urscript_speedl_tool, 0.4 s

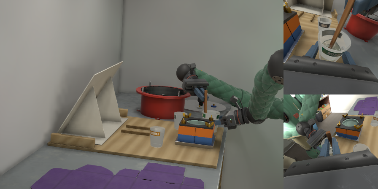R 303 423 2028, 35 36 -86, -93 -1 -38, 11. L 329 525 1995, -89 32 31, 33 0 94, 68. Base. Camera 576, 1 21 98, 100 -7 0

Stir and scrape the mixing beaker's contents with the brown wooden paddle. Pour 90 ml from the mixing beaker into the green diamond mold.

speedl(in_tool([0.027, -0.100, 0.062, 0.00, 0.00, 0.00]), a=5) # right
rq_move(255) # right
speedl(in_tool([0.001, 0.001, -0.003, 0.00, 0.00, 0.00]), a=5) # left
rq_move(107) # left
set_base([0.000, 0.000, 0.003])
